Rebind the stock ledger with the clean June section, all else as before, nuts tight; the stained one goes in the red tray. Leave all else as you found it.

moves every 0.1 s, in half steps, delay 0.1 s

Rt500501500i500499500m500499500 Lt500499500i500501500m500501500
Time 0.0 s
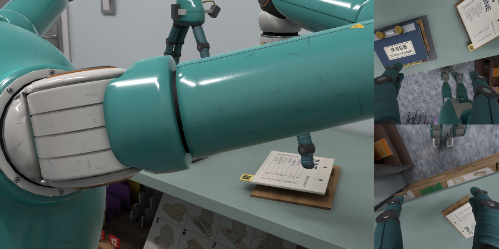C516 R534557426500600500447500585126t500425646i512574647m488574647e555511356 L500537509501600500553499415126t500575645i512426647m488426647e428492525

R500496500t500509500i500491500m500491500 L505506503t500491500i500509500m500509500
R500488500t500512500i500488500m500488500 L514516509t500488500i500512500m500512500
R500482500t500511500i500489500m500489500 L519522511t500489500i500511500m500511500
R500482500t500508499i500490499m500490499 L521524512t500492500i500511500m500511500
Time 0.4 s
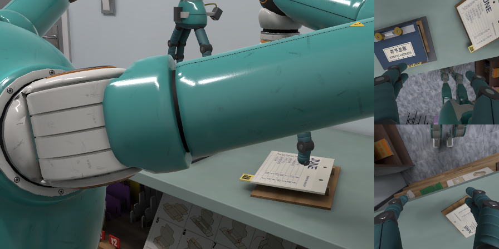C516 R534555426500600500447500585108t500437646i512562647m488562647e554510356 L502539510501600500553499415109t500564646i512438647m488438647e430493525

R500488500t500506500i500489500m500489500 L514518509t500493500i500511500m500511500
R500494500t500506500i500489500m500489500 L506508505t500494500i500511500m500511500
Rt500506500i500488500m500488500 Lt500494500i500511500m500511500
Rt500507500i500489500m500489500 Lt500494500i500511500m500511500
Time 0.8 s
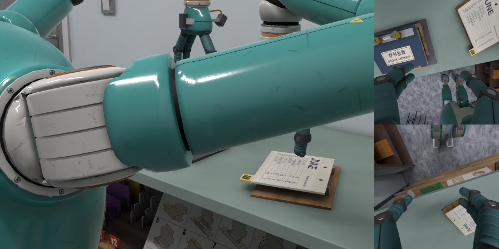C516 R534553426500600500447500585088t500444646i512549647m488549647e554510356 L504542511501600500553499415088t500556646i512451647m488451647e431494526

Rt500508500i500489500m500489500 Lt500493500i500511500m500511500
Rt500509500i500488500m500488500 Lt500492500i500511500m500511500
Rt500509500i500495500m500495500 Lt500491500i500510500m500510500 B500502501
Rt500509500i500495500m500495500 Lt500491500i500505500m500505500 B501505502
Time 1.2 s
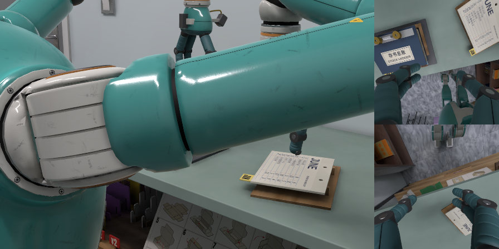C516 R533553426500600500447500585065t500454646i512536647m488536647e554510357 L504542511501600500553499415066t500547646i512463647m488463647e431494526

Rt500508500i500497500m500497500 Lt500491500i500504500m500504500 B502509504
Rt500501500i500499500m500499500 Lt500490500 B502512505
Rt500510498i500490498m500490498 Lt500496499i500506499m500506499 B502515506
Rt500504500i500498500m500498500 Lt500485497i500513497m500513497 B503519507
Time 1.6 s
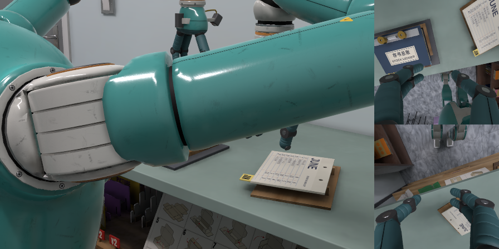C516 R531553432500600500446500584055t500461646i512533647m488533647e553510363 L501542517501600500554499416051t500536646i512468647m488468647e427494530

Rt500505500 Lt500495499i500502499m500502499 B503522509
Lt500500501i500495501m500495501 B503524511
Ri500502500m500502500 Lt500505501 B504527512
B505530512
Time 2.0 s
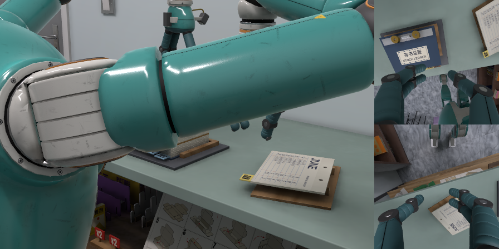C516 R526553445500600500443500582049t500466646i512532647m488532647e549510376 L493542529501600500557499418047t500533646i512468647m488468647e419494540

B505532513
B505533514
B505535515
B505537515
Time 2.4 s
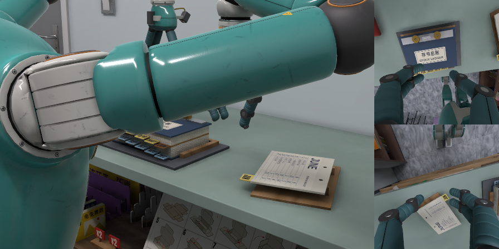C516 R518553462500600500440500580050t500466646i512533647m488533647e544510394 L481542544501600500560499420050t500534645i512467647m488467647e407494552

B505538516
B506539516
B506540516
B506540517
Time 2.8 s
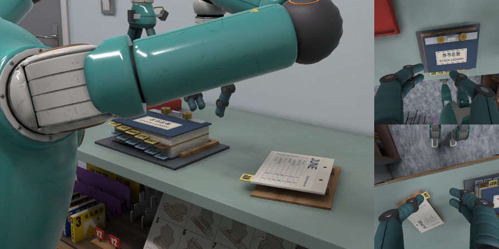C516 R507553481500600500436500577050t500466646i512533647m488533647e537510415 L467542562501600500564499423050t500534645i512467647m488467647e393494566

B505540517
B505539516
B506538516
B506538516
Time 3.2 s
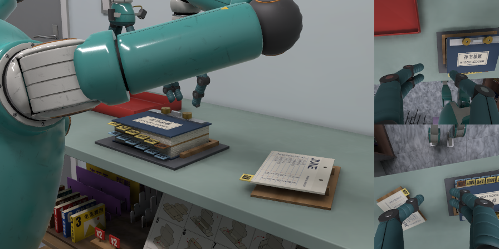C516 R496553501500600500433500574050t500466646i512533647m488533647e529510436 L451542579501600500567499426050t500534645i512467647m488467647e377494580

B505537515
B505535514
B505533514
B505531514
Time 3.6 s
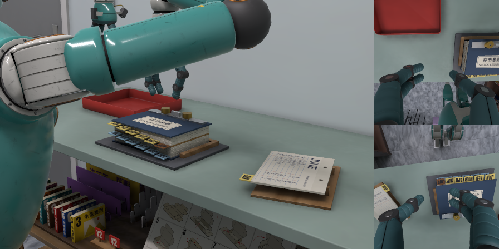C516 R484553518500600500429501571050t500466646i512533647m488533647e520510454 L437542594501600500571499429050t500534645i512467647m488467647e362494592

B504529512
B504526511
B503523510
B503521509
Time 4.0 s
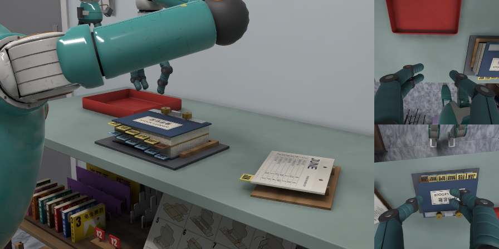C516 R476553530500600500427501568050t500466646i512533647m488533647e514510468 L425542605501600500573499432050t500534645i512467647m488467647e351494600

B503518507
B502514506
B502511505
B501508503
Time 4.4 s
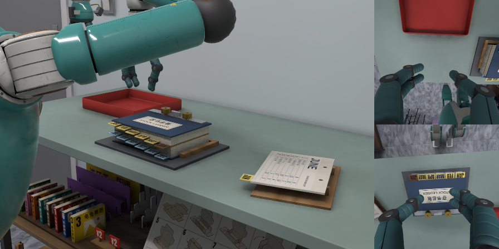C516 R470553537500600500426501567050t500466646i512533647m488533647e510510476 L419542611501600500574499433050t500534645i512467647m488467647e345494604

hold
hold
hold
hold
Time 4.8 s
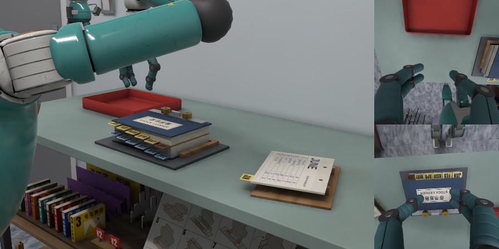C516 R470553538500600500426500567050t500466646i512533647m488533647e509510477 L418542612501600500574499433050t500534645i512467647m488467647e344494605

hold
hold
hold
R504502502501502498500
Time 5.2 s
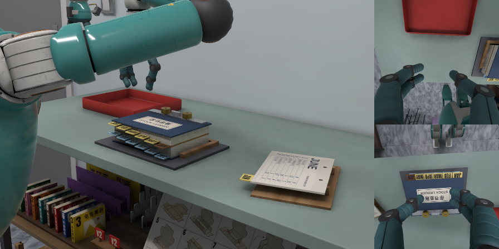C516 R470553538500600500426500567050t500466646i512533647m488533647e509510477 L418542612501600500574499433050t500534645i512467647m488467647e344494605

R508502506504504497500
R512504512506504496500
R518506518510506494500e502496492
R525510521513510491500e501492489
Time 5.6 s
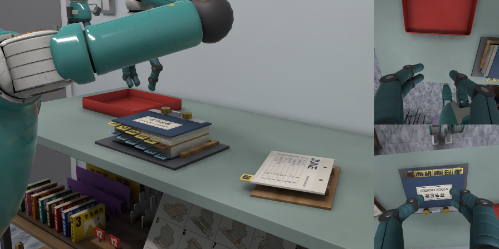C516 R472554540503600504428500569050t500466646i512533647m488533647e509509476 L418542612501600500574499433050t500534645i512467647m488467647e344494605

R532508527516512490500e501492489
R537508529520512487500e503496486
R544508533522514486500e503498484
R551504536526514484500e502492483
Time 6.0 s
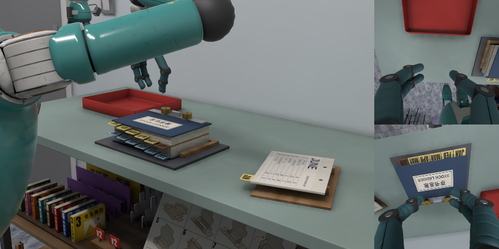C516 R480556547513598517435496576050t500466646i512533647m488533647e510508473 L418541612501600500574499433050t500534645i512467647m488467647e344494605

R557506539528512483500e503496481
R560500541530512479500e504492478
R566494539533510478500e502490477
R568490538533508478500e504494473
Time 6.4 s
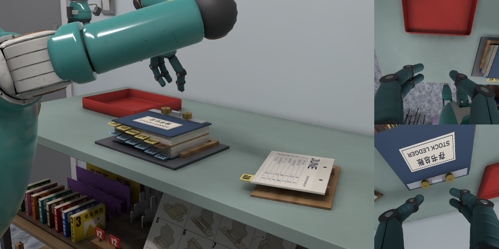C516 R494556556529589536440488579050t500466646i512533647m488533647e510507469 L418542612501600500574499433050t500534645i512467647m488467647e344495605

R569484536536506477500e503494470
R567482535536502475500e502492468
R565476532537498474500e503496466
R560470527536494473500e502498468
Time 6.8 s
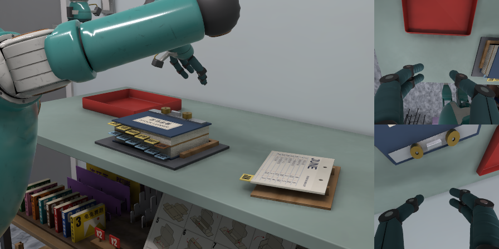C516 R509552564543570556439477576050t500466646i512533647m488533647e511506462 L418542612501600500574499433050t500534645i512467647m488467647e344495605

R552468521534490472500e500490464
R543472517531486473500e501494462
R533474514528480474500e501500462
R523476507525476472500e500498460
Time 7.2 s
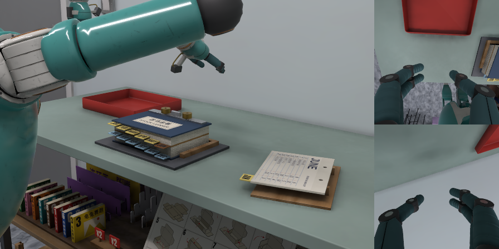C516 R518545569548546575427474563050t500466646i512533647m488533647e511504455 L418542612501600500574499433050t500534645i512467647m488467647e344494605

R512482499520470472500e497498461
R500484496516464472500e496498458
R487488496511458472500e495498460
R470482503510450471500e495498464
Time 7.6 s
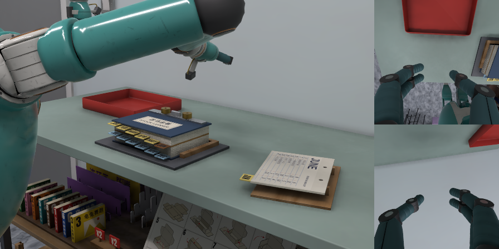C516 R518541569534527590409484539050t500466646i512533647m488533647e510504446 L418542612501600500574499433050t500534645i512467647m488467647e344494605

R454474511505446471500e497500474
R446472514502444474500e499502484
R441476511499444475500e500502491
R441490502492446476500
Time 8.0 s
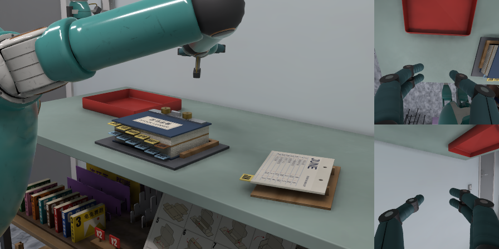C516 R506535571500522598400503499050t500466646i512533647m488533647e510504442 L418542612501600500574499433050t500534645i512467647m488467647e344494605

R446500492486448473500
R456512481482452473500e501502498
R470526470477456473500e503508499
R485536462473460473500e502506496
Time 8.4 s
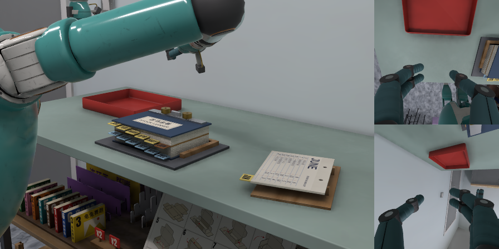C516 R496538567472537589409519463050t500466646i512533647m488533647e510504442 L418542612501600500574499433050t500534645i512467647m488467647e344494605

R498542454469464472500
R509544449468470471500e500500500
R520542445465476472500
R532544440462480473500e500500500
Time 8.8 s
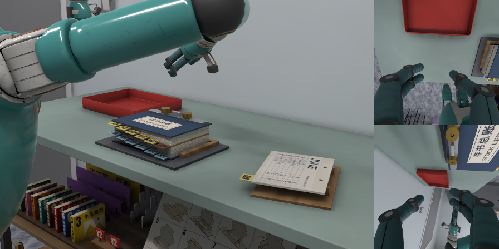C516 R498548556465562570425526439050t500466646i512533647m488533647e510504442 L418542612501600500574499433050t500534645i512467647m488467647e344494605

R540538437461484474500e500500500
R547534436461488474500e500500500
R549526435463492475500e500500500
R551524436464494478500e500500500
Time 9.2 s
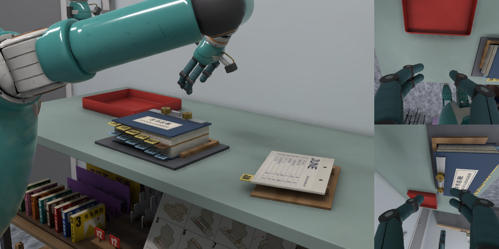C516 R508556542473584546436520426050t500466646i512533647m488533647e510504442 L418542612501600500574499433050t500534645i512467647m488467647e344494605

R553518437466498479500e501500503
R550510440467500482500e499496502
R549506441469502482500e501502503
R544502446470504483500
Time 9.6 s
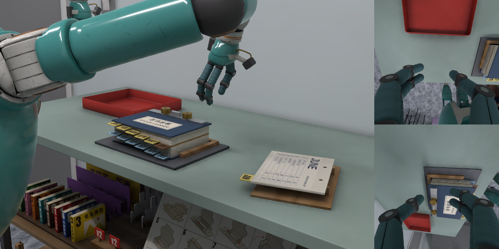C516 R519559528486596524439511422050t500466646i512533647m488533647e510504442 L418542612501600500574499433050t500534645i512467647m488467647e344494605

R541498449474504485500
R535496455478504487500
R530496461480504490500
R525496468484504492500
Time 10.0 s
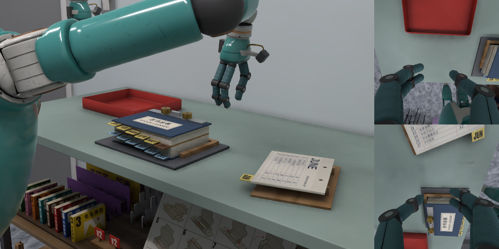C516 R527558518496600508437503423050t500466646i512533647m488533647e510503442 L418542612501600500574499433050t500534645i512467647m488467647e344494605

R519496474486504493500e502506501
R514496480489504495500
R508496488493502496500
hold
